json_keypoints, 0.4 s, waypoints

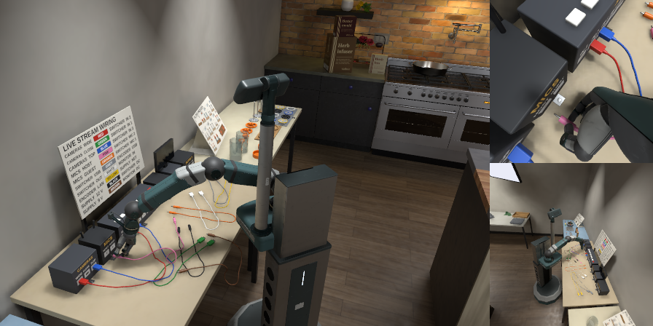R 162 723 888, -35 64 -68, 53 -47 -71, 1, tips 18 34 107, 19 54 109, 6 45 63. Base. Camera -1192 831 2043, 78 -40 -48, -44 -90 3
{"arm": {"points": [203.7, 645.9, 969.3, 156.4, 728.1, 895.1, 167.4, 718.4, 880.2], "thumb": [17.8, 34.1, 106.7], "index": [18.6, 54.5, 108.9], "middle": [6.3, 45.4, 62.6]}, "base": [0.0, 0.0, 0.000]}

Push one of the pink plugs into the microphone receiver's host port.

{"arm": {"points": [204.8, 627.0, 1017.4, 159.1, 707.1, 940.0, 169.3, 696.8, 926.0], "thumb": [18.8, 41.5, 102.8], "index": [20.5, 45.8, 103.3], "middle": [6.3, 45.5, 62.6]}}
